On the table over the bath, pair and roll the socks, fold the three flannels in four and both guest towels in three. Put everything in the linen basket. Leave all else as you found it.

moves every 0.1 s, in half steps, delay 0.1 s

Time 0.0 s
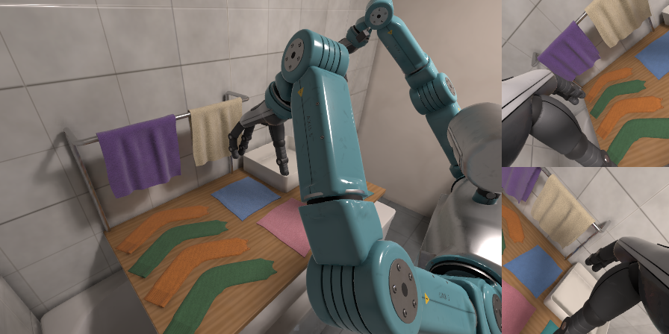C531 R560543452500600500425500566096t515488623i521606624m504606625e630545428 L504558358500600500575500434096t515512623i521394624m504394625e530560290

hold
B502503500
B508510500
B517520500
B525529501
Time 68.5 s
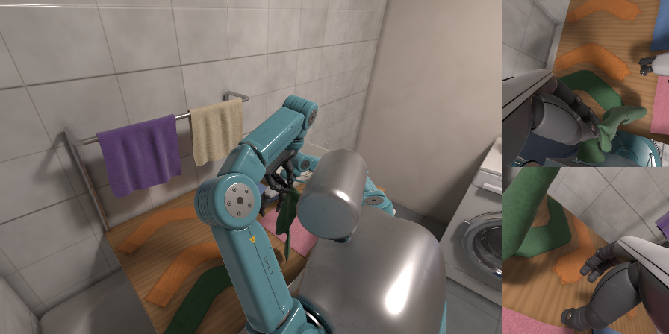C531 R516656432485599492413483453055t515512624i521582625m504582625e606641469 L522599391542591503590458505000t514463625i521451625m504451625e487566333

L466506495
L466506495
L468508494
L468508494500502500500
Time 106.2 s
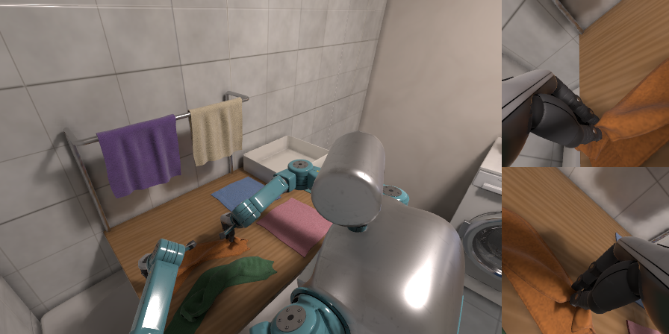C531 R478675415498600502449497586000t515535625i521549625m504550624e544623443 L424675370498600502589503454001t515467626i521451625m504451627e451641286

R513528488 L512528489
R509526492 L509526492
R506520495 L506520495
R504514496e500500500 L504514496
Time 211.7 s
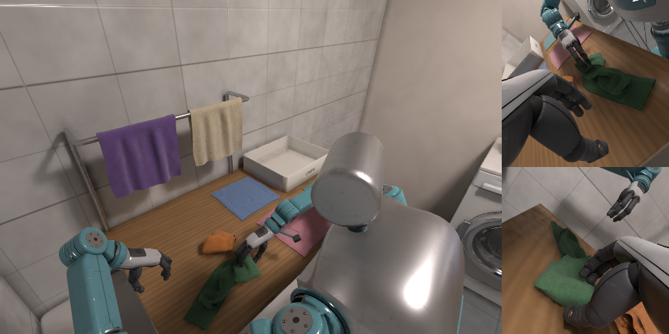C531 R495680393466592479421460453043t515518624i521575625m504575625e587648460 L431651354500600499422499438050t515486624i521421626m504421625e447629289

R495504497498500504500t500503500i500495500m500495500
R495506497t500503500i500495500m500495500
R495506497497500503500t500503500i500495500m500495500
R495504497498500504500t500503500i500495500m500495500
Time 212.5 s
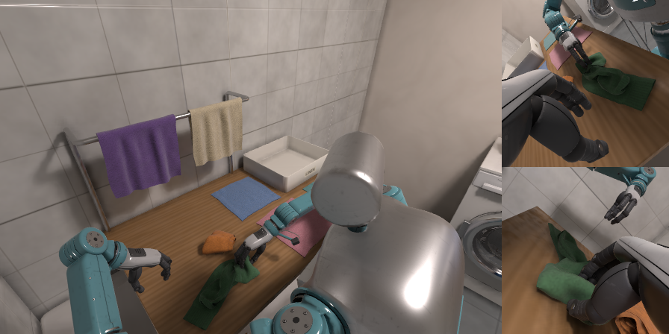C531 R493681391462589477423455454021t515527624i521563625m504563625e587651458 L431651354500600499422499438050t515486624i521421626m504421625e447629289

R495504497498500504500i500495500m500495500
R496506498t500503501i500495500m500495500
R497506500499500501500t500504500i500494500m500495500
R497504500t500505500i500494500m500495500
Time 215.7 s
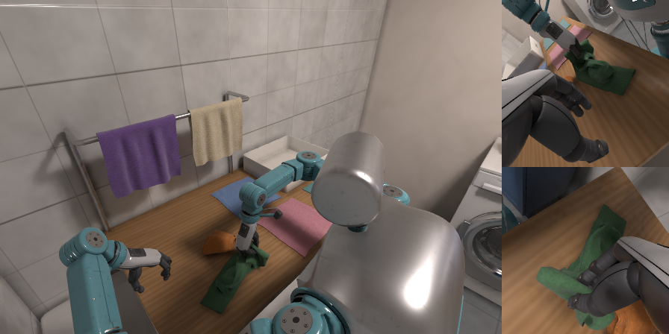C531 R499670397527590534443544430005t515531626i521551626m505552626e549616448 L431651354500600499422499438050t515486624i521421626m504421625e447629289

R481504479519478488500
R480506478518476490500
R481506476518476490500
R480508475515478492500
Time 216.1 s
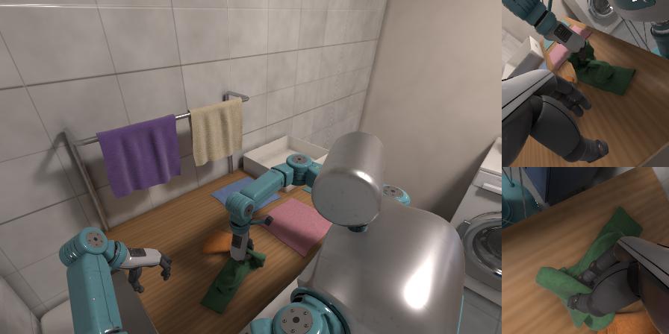C531 R495671393528581551460558429005t515531626i521551626m505552626e539614437 L431651354500600499422499438050t515486624i521421626m504421625e447629289

R480512478506484497500
R483516483499490501500
R488514489494492503500
R493508493
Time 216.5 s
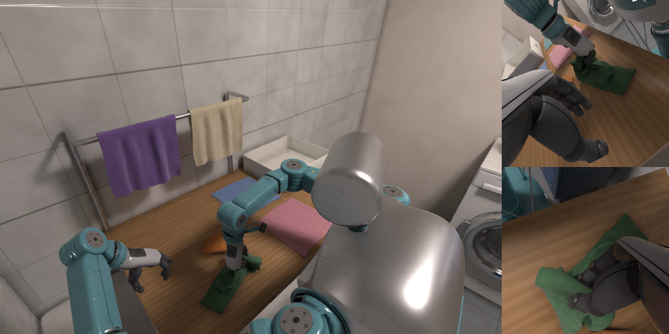C531 R491674389524581554467559426005t516531626i521551626m505552626e535616432 L431651354500600499422499438050t515486624i521421626m504421625e447629289

hold
hold
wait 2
R499500499493502504500t500511497i500494498m500499499e507498510
R497500497484502506500t500503498i500505500m499507500
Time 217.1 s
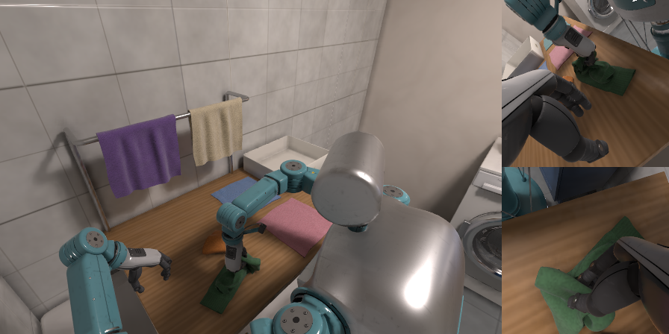C531 R491674388523581553467558425006t516531626i521551626m505552626e536616432 L431651354500600499422499438050t515486624i521421626m504421625e447629289

R497498497481502509500t500494499i500516501m500515500
R499498499481504509500t499490499i499519500m500517499
R500498497481504509500t499489500i499516499m500513500
R499500496481504509500t500495500i500507499
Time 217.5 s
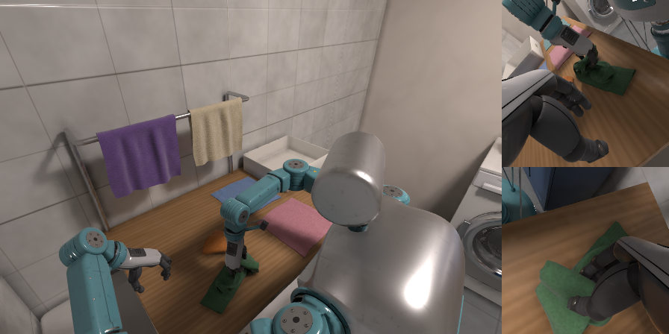C531 R490674387519589541462545419028t515525624i521568626m504568625e540619438 L431651354500600499422500438050t515486624i521421626m504421625e447629289

R497500497481504509500m500502500
R497498497481504509500
R499500499481504509500
R499500499483504508500
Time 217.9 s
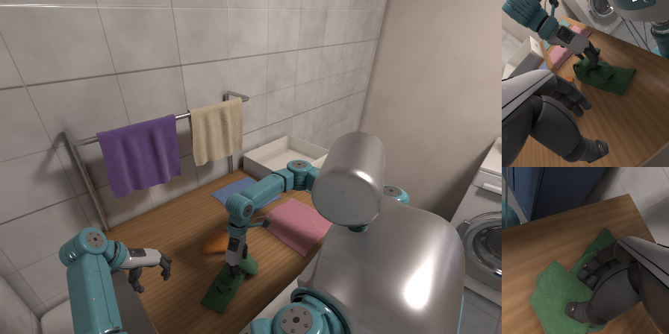C531 R489674386513595528457531415035t515521624i521572626m504572625e544623443 L431651354500600499422500438050t515486624i521421626m504421625e447629289

R499500499490502504500
hold
hold
hold
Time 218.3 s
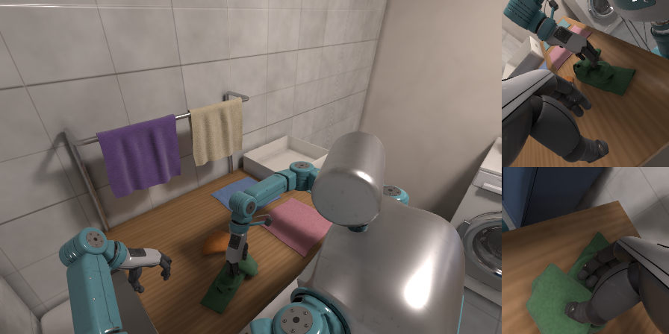C531 R489674386511597522455524414035t515521624i521572626m504572625e546624444 L431651354500600499422499438050t515486624i521421626m504421625e447629289

R501490501496500501500t500498500i500502500m500503500
R501476501491500505500t500492500i500508500m500508500
R500464503485500508500t500487500i500513500m500513500
R503460506481500509500t500487500i500512500m500512500
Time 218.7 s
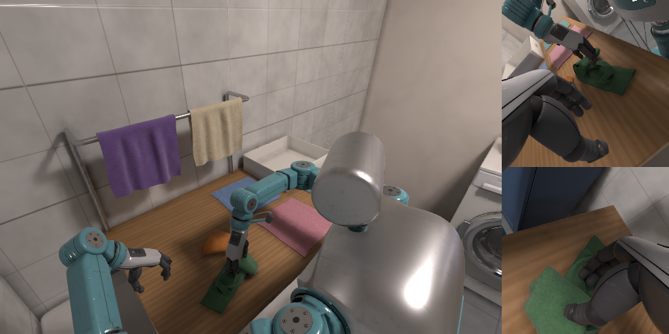C531 R489670386508598516455518413050t515514625i521580626m504580625e548624446 L431651354500600499422499438050t515486624i521421626m504421625e447629289

R506460513478502512500t500492500e536502532
R513466523477506513500
R518474535477506513500
R522484542478506512500
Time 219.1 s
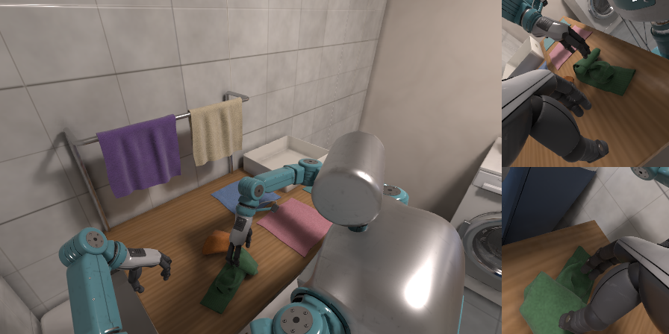C531 R491662390499600499451499413065t515506625i521587626m504587625e558626454 L431651354500600499422500438050t515486624i521421626m504421625e447629289

R523494547480508510500
R524504545480508510500
R522512542482506510500
R518516535485504508500
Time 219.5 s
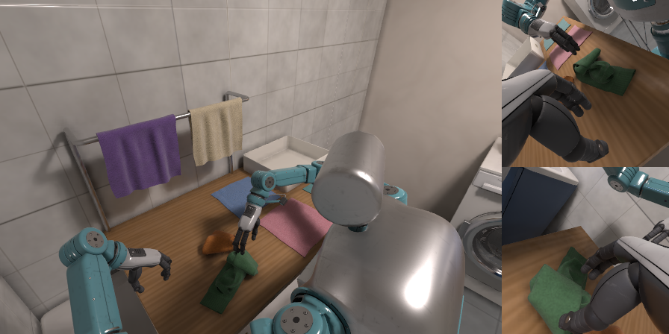C531 R496662399490598485448482417066t515506625i521587626m504587625e573633460 L431651354500600499422500438050t515486624i521421626m504421625e447629289

R513516523490504507500
R509512516
R504506507499502501500
R500502503497500500500
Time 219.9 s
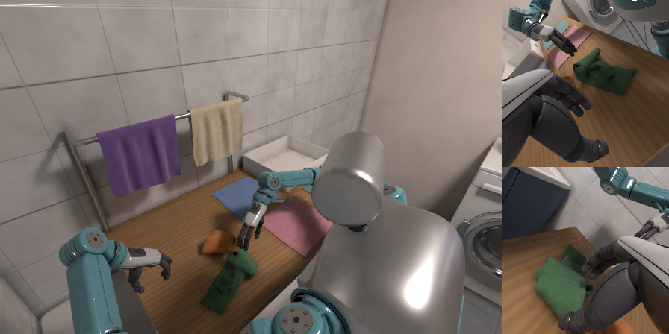C531 R498665402486597480446476419066t515506625i521587626m504587625e579637462 L431651354500600499422499438050t515486624i521421626m504421625e447629289

hold
hold
R499506493499502501500
R497512484496504504500
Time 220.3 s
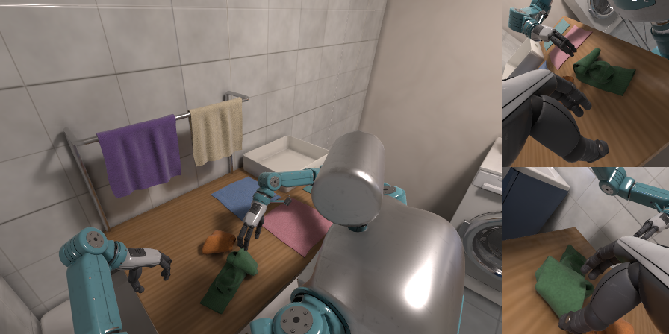C531 R498665402486597479446475420066t515506625i521587626m504587625e579637462 L431651354500600499422499438050t515486624i521421626m504421625e447629289

R494520478490508507500
R493526477487510509500e516526497
R494532478485510511500e520532495
R494536481484510512500e523536493
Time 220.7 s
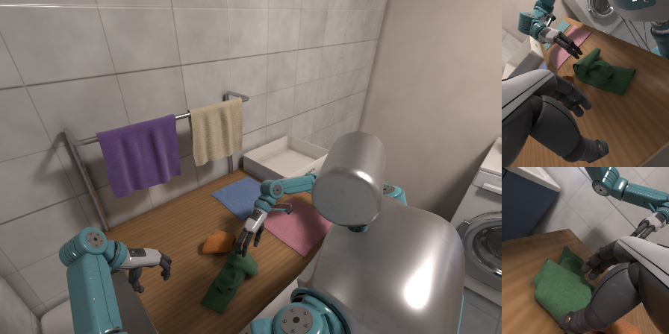C531 R496671397479594472443465426066t515506625i521587626m504587625e582643461 L431651354500600499422499438050t515486624i521421626m504421625e447629289

R494540487490508509500e516532491
R496540493e506524489
R496530496
R499518499
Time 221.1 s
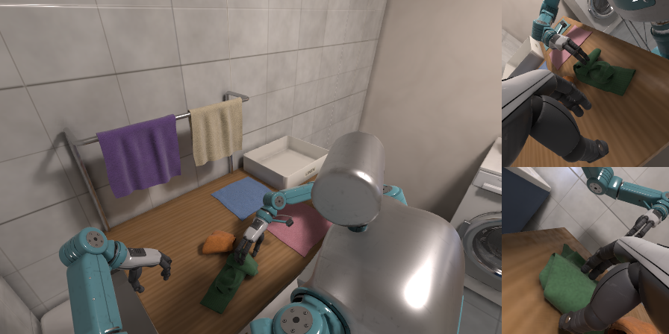C531 R495678395474591468442459429066t515506625i521587626m504587625e584648459 L431651354500600499422499438050t515486624i521421626m504421625e447629289

R500510500
hold
hold
R499504499t500503500i500498500m500497500
R497506497t500505500i500496500m500495500
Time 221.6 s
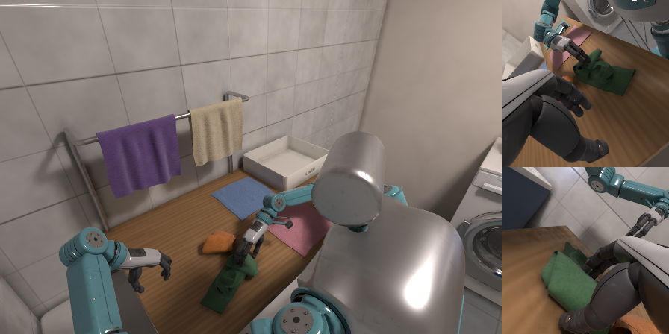C531 R495679395474591469442459429064t515507624i521586626m504587625e584649458 L431651354500600499422499438050t515486624i521421626m504421625e447629289

R497506497499500501500m500495500
R497506497t500505500i500496500m500495500
R497506497496500501500t500504500i500496500m500495500
R496506496t500504500i500495500m500495500
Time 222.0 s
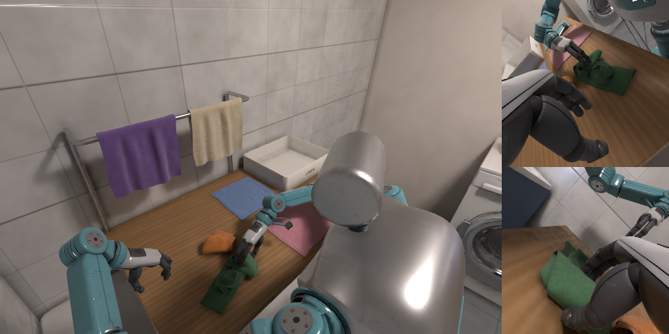C531 R494679394473591468442458430052t515514624i521581626m504580625e584650458 L431651354500600499422499438050t515486624i521421626m504421625e447629289

R496506496499500501500t500504500i500495500m500495500
R499506496499500501500t500504500i500495500m500495500
R499506496t500503500i500494500m500495500
R499504496499500501500t500503500i500494500m500495500
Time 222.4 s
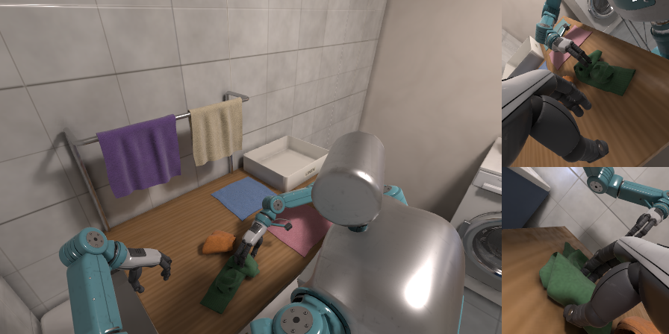C531 R494680394473590467443457430041t515519624i521575626m504574625e583650457 L431651354500600499422499438050t515486624i521421626m504421625e447629289

R496504496497500503500t500503500i500494500m500495500
R496506496t500503500i500494500m500495500
Rt500503500i500493499m500495500
R499506496499500501500t500503500i500493499m500495500
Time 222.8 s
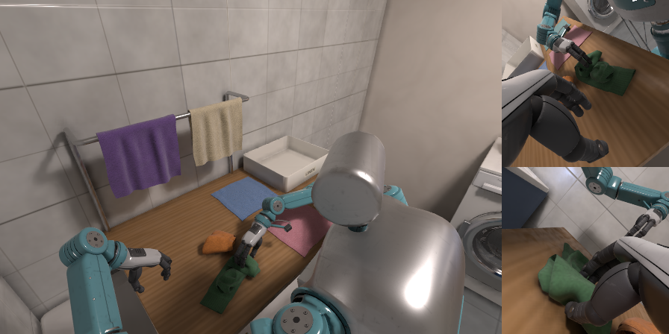C531 R493680393472590466443455431031t515522624i521568626m504568625e583651457 L431651354500600499422499438050t515486624i521421626m504421625e447629289

R497506494t500503501i500494500m500495500
Rt500503500m500495500
R497506497499500501500t500504500i500495500m500495500
R496508496t500505500i500493500m500494500
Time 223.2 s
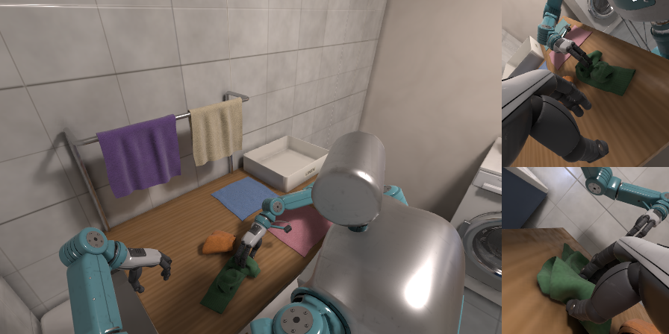C531 R493681392471589465443454431023t515526624i521563626m504564626e583652457 L431651354500600499422499438050t515486624i521421626m504421625e447629289

R496508496499500501500i500493499m500494499
Rt500505500i500492499m500493499
R500508497t499500500i500492499m500493499
R500508497499498499500i499497499m500493499
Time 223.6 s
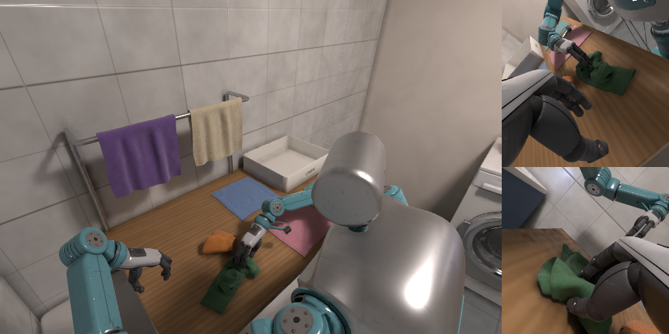C531 R492680392470588464444453432017t515527625i522558627m504559626e583653456 L431651354500600499422499438050t515486624i521421626m504421625e447629289

Rt500506499i499494498m500497498
Rt501511498i499492497m500496498
R500510500500500500500t501512497
hold
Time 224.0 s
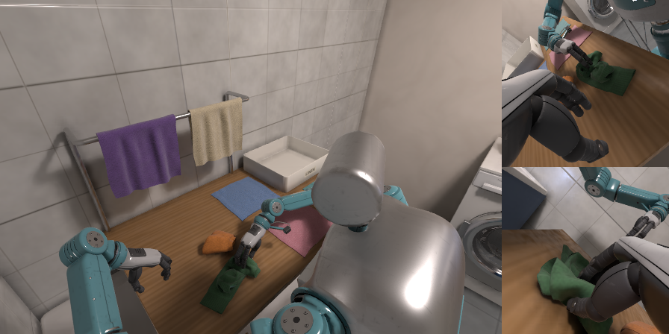C531 R492681392470588464444453432015t515528624i521557626m504559626e583653456 L431651354500600499422499438050t515486624i521421626m504421625e447629289

hold
Rt500510498
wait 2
R503500503506500495500
R505494506512500489500
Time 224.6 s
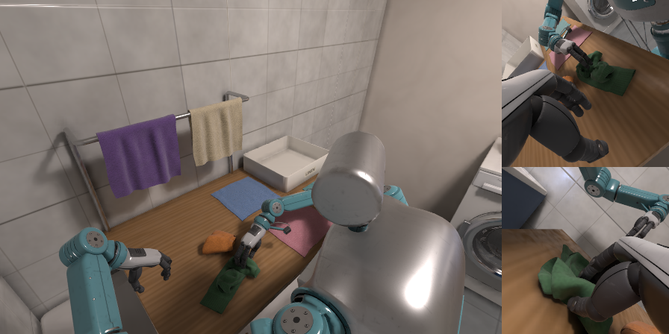C531 R492680392471589465444454431015t515529624i521557626m504559626e583652456 L431651354500600499422499438050t515486624i521421626m504421625e447629289

R508486509516498485500m501495498
R512480513521498481500
R515478519524498481500
R516478524525498480500
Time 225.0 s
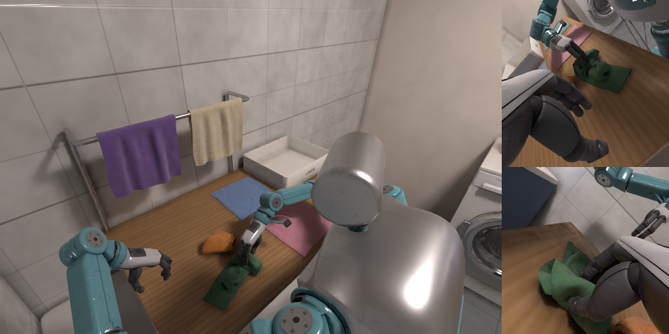C531 R495677395482596478440472425014t515529624i521556626m504558626e579644459 L431651354500600499422499438050t515486624i521421626m504421625e447629289

R518478527525498480500
R520480525524496481500
R516484521525496480500i499493498
R509486513525496480500e463452498
